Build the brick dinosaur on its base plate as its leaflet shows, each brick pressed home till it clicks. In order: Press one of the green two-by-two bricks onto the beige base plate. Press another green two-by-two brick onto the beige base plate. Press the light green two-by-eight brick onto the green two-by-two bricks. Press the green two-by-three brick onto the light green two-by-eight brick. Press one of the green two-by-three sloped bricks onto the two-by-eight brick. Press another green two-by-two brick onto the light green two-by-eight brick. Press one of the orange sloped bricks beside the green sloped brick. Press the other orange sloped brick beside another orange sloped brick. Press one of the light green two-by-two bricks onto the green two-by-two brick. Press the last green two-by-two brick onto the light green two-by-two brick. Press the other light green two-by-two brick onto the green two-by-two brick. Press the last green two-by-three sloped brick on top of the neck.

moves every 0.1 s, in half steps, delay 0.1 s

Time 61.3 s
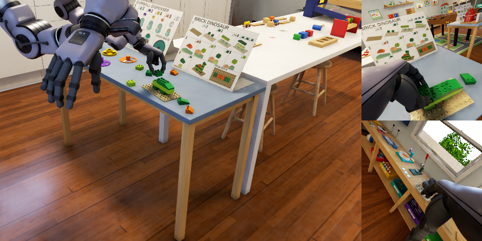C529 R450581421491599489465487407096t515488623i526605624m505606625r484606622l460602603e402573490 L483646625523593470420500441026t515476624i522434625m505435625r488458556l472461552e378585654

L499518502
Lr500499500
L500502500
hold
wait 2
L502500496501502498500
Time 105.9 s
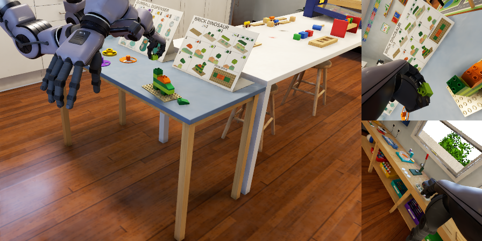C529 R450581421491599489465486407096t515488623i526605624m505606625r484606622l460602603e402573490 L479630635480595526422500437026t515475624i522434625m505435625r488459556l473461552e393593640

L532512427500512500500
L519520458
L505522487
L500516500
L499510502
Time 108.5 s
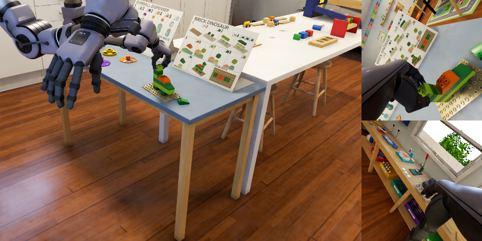C529 R450581421491599489465487407096t515488623i526605624m505606625r484606622l460602603e402573490 L485638623481594529417501444026t515476624i522435625m505436625r488458556l472460551e396598620

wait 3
Lt501482496i499508498m500509497
L500500500t500495499i500502499m500503499
Lt500501500i500499500m500499500
hold
Li500499500m500499500
L500496500t500501500i500499500m500499500
L500478500t500503500i500497500m500497500
L500460500500502500500t500507500i501493500m500490499r500501503l500501503
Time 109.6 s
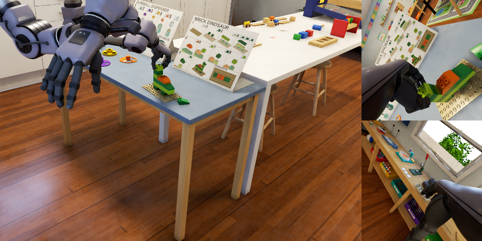C529 R450581421491599489465487407096t515488623i526605624m505606625r484606622l460602603e402573490 L485637623481594529417501444031t515479624i522433625m505433626r488458556l472460551e396598620

L503452495498516499500t500508500i501490500m500488499r500502506l500501504
L504450491498530499500t500507500i501490500m500489500r500502508l501502505
L510452485498538499500t500503500l500501505
L518458478498540499500r500500504
L524464470498540499500
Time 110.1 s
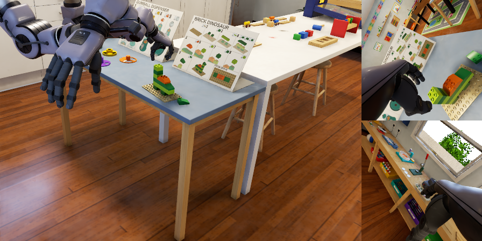C529 R450581421491599489465487407096t515488623i526605624m505606625r484606622l460602603e402573490 L486625621488594531408501460052t514487624i523421625m505420625r489460563l473462557e395597622

L527470464497538501500r500500502l500500501
L529478461497538501500l500500501
L531486460496540500500
L531496460496538500500
L533502461497538501500
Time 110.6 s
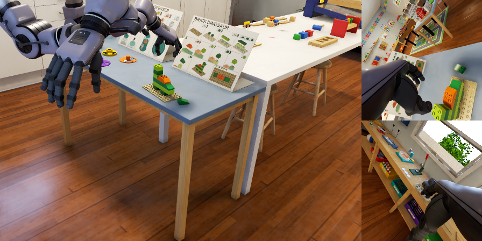C529 R450581421491599489465487407096t515488623i526605624m505606625r484606622l460602603e402573490 L494618611499595532400500496053t514487624i523420625m505419625r489460566l473462559e398598621

L531512460497538501500
L531518462496540498500
L529526465496540500500
L527532469497538501500
L523536471497538501500
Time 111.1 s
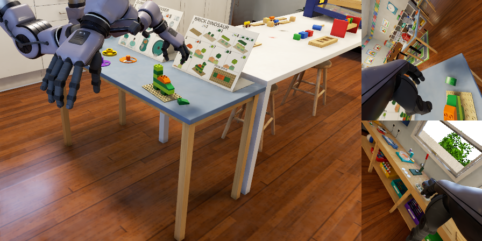C529 R450581421491599489465487407096t515488623i526605624m505606625r484606622l460602603e402573490 L503622601509596528405500532053t514487624i523420625m505419625r489460566l473462559e402597620

L519540476496538500500
L516546481496538500500
L515550483497538501500
L512550486496538503500
L511552488496540503500
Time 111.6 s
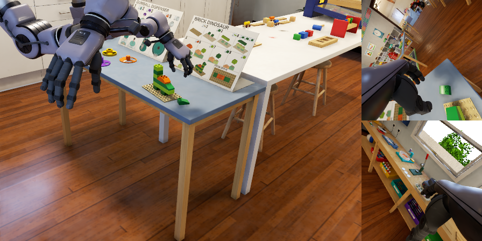C529 R450581421491599489465487407096t515488623i526605624m505606625r484606622l460602603e402573490 L508633594517596522422500563053t514487624i523420625m505419625r489460566l473462559e406596624

L508554493499540502500
L507552495499538502500
L504554496496540503500
L504552497496538503500
L502548501499534502500
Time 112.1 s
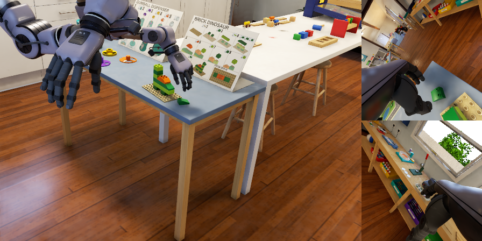C529 R450581421491599489465487407096t515488623i526605624m505606625r484606622l460602603e402573490 L511647591522597513450500587053t514487624i523420625m505419625r489460566l473462559e413594628

L500542500499530502500
L500530500499520502500
L500520500499510502500
L500510500
L500504500500502500500
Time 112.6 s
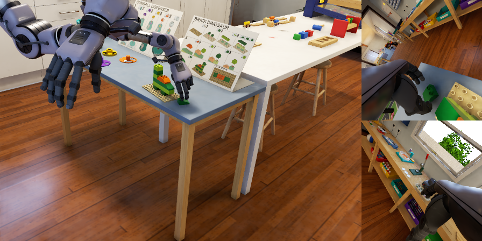C529 R450581421491599489465487407096t515488623i526605624m505606625r484606622l460602603e402573490 L511657591523597507471500596053t514487624i523420625m505419625r489460566l473462559e419593628

hold
hold
L500510500t501498500i500501500m500502500
L498522499t501495500i500504500m500505500
L498526499m500505500
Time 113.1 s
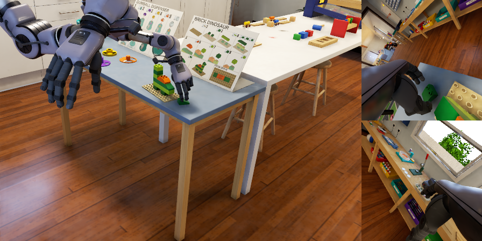C529 R450581421491599489465487407096t515488623i526605624m505606625r484606622l460602603e402573490 L511658591523597507472500596052t515487624i523420625m505420625r489460566l473462559e419592628

L498524499t500495500i500504500m500505500
L500516500500498500500t500496500i500504500m500505500
L502510501t500496500i500504500m500505500
Lt500497500i500504500m500505500
Lt500497500i500504500m500505500
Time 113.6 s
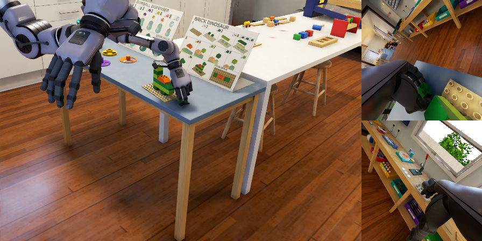C529 R450581421491599489465487407096t515488623i526605624m505606625r484606622l460602603e402573490 L511663591522597507471500596038t515480624i523427625m505428625r489460566l473462559e420593626

Lt500497500m500505500
Lt500496500i500504500m500505500
Lt500496500m500505500
L500498500t500501500i500504500m500500499
L500488500500496500500i500504500m500500499
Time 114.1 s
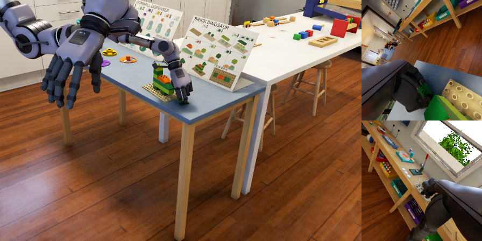C529 R450581421491599489465487407096t515488623i526605624m505606625r484606622l460602603e402573490 L511663591522597507471500596030t515477624i522431625m505433626r489460566l473462559e420593626

L500476500500490500500i500504500
L497466501500480500500i500501500
L496460503500468500500t500489498i500502499m500504499r500500499l500500499
L493458505500462500500t501479495i500507498m500508497r500500497l500500497
L492456507500460500500t502473492i499511497m500512496
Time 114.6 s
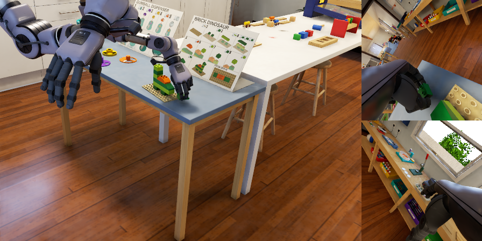C529 R450581421491599489465487407096t515488623i526605624m505606625r484606622l460602603e402573490 L511657591521597510457500590030t515478624i522434625m505434625r489460566l473462559e416594627

L490458511500462500500i499512497r500500497
L489460512500462500500i499513496m500513495r500500497l500500498
L487462516500460500500t503476493l500500498
L487464518500460500500r500500497l500500498
L484466519500462500500r500500497l500500498
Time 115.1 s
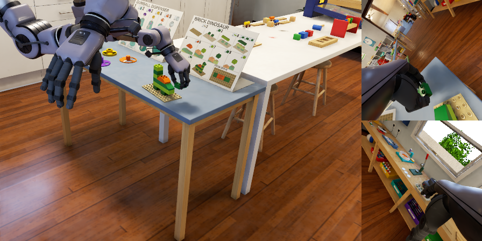C529 R450581421491599489465487407096t515488623i526605624m505606625r484606622l460602603e402573490 L508645594516597516428500569026t515475624i522434625m505434625r489460561l473462555e407596627

L483466521500462500500
L482466522502460501500r500499497l500499498
L481468524502460501500
L481470524502462501500
L478472525502462501500r500499499l500499499
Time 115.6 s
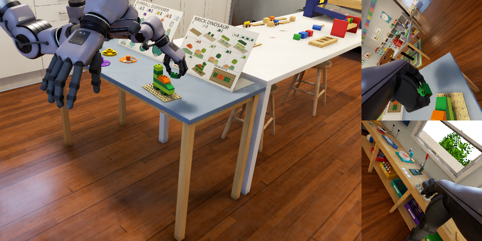C529 R450581421491599489465487407096t515488623i526605624m505606625r484606622l460602603e402573490 L503636600509597521408500539026t515475624i522434625m505434625r488459557l473461553e400597626

L478474525501462498500
L479474528501462498500
L478478529502462501500
L476478530502462501500
L474480529500460500500
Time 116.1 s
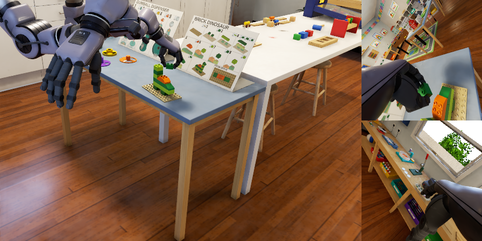C529 R450581421491599489465487407096t515488623i526605624m505606625r484606622l460602603e402573490 L497629608502597523400501504026t515475624i522434625m505435625r488458556l472461552e397597625

L475482532500460500500
L477486533501462503500
L474488534501462503500
L474494534502462501500
L475504532502462501500
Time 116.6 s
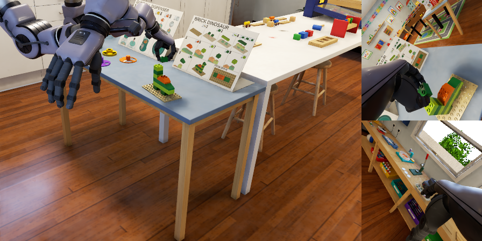C529 R450581421491599489465487407096t515488623i526605624m505606625r484606622l460602603e402573490 L490624617493597521405500468026t515475624i522434625m505435625r488458556l472461552e395597626

L480514526500466500500
L487522516500470500500
L494524508502482501500
L499524502
L500516500500498500500
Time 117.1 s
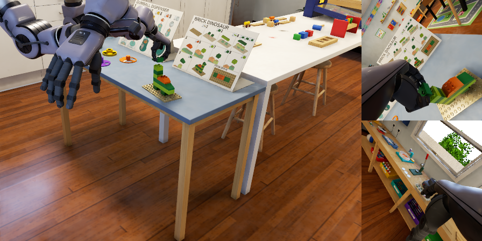C529 R450581421491599489465487407096t515488623i526605624m505606625r484606622l460602603e402573490 L485628622487597519418501443026t515475624i522434625m505435625r488458556l472461552e395597626

L500508500
L500502500500500500500
hold
hold
L501502498504502502500
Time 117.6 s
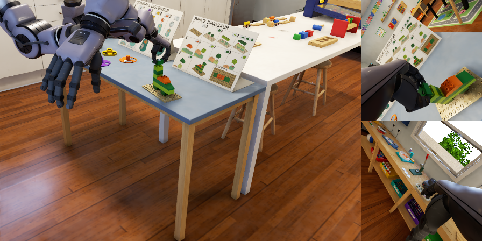C529 R450581421491599489465487407096t515488623i526605624m505606625r484606622l460602603e402573490 L485630622487597519418500442026t515475624i522434625m505435625r488458556l472461552e395597625

L502504496511502505500
L502504496511502505500
L503502499506502501500
L499504502
L499506502
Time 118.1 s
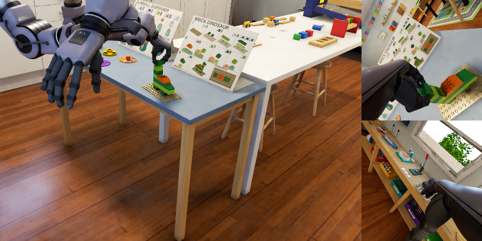C529 R450581421491599489465487407096t515488623i526605624m505606625r484606622l460602603e402573490 L485631622485596525417502444026t515475624i522434625m505435625r488458556l472461552e396598622

L500506500
L501504498
L500506500
L500510500
L500514500
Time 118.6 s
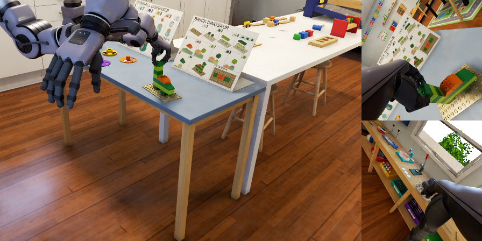C529 R450581421491599489465487407096t515488623i526605624m505606625r484606622l460602603e402573490 L485632622485596525417502444026t515476624i522435625m505435625r488458556l472461552e395598622

L498516499
L498516499
L498516499t505475493r500499500l500499499
L498500499500500500500
L498500499t503474492i499511497m500511496
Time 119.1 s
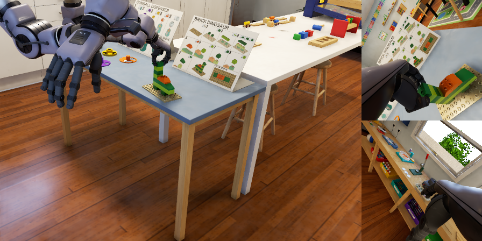C529 R450581421491599489465487407096t515488623i526605624m505606625r484606622l460602603e402573490 L485633622486596526417503444026t515476624i522435625m505435624r488457556l472460551e395597622

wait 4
L500502500t502478494i499510497m500510496
L500500500t501491498i500504499m500504499
Lt500501500i500499500m500499500
hold
L500500500i500499500
L500496500t500501500m500499500
L500480500t500502500i500498500m500498500
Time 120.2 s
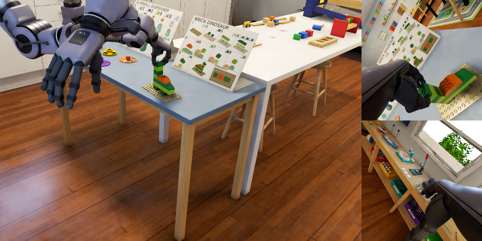C529 R450581421491599489465487407096t515488623i526605624m505606625r484606622l460602603e402573490 L485633622486596526417503444030t515478624i522433625m505433625r488457556l472460551e395598622

L498462499t500506500i501493500m500493500r500501502l500501502
L489438499t500508500i501490500m500490500r500501505l501502505
L477420497t500510500i501488500m500488500r500501505l501503506
L458418495t500510500i501489500m500488500r500501505l500502505
L439430492t500510500i501489500m500488500r500501505l500500504
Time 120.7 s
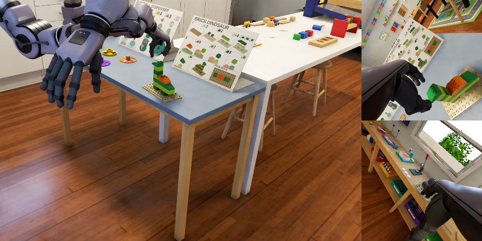C529 R450581421491599489465487407096t515488623i526605624m505606625r484606622l460602603e402573490 L483620622486596525417503444048t515486624i523423625m505423625r488458560l473462555e395598622

L422442490i501492500r500501504
L415454491r500501503l500500502
L426470492
L445482493
L473482495
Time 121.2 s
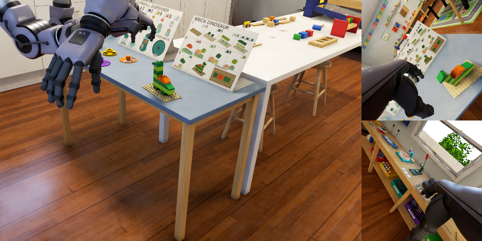C529 R450581421491599489465487407096t515488623i526605624m505606625r484606622l460602603e402573490 L464606620486596525417503444069t515495624i524411625m505411625r489460566l473462560e381597612

L492480498
L500486500
hold
hold
hold
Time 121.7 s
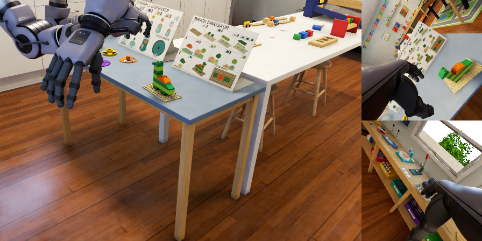C529 R450581421491599489465487407096t515488623i526605624m505606625r484606622l460602603e402573490 L460602619486596526417503444070t515495624i524411625m505411625r489460566l473463560e379597608

hold
hold
hold
hold
hold
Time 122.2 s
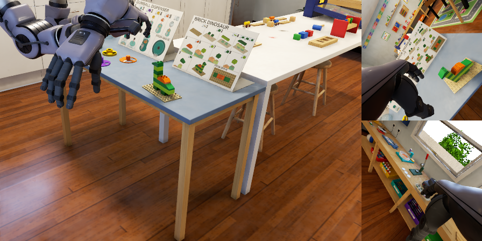C529 R450581421491599489465487407096t515488623i526605624m505606625r484606622l460602603e402573490 L460602619486596526417503444070t515495624i524411625m505411625r489460566l473463560e379597608

hold
hold
hold
hold
hold
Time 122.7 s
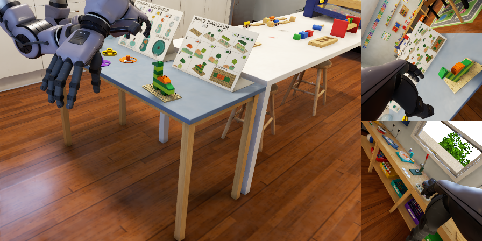C529 R450581421491599489465487407096t515488623i526605624m505606625r484606622l460602603e402573490 L460602619486596526417503444070t515495624i524411625m505411625r489460566l473463560e379597608

done
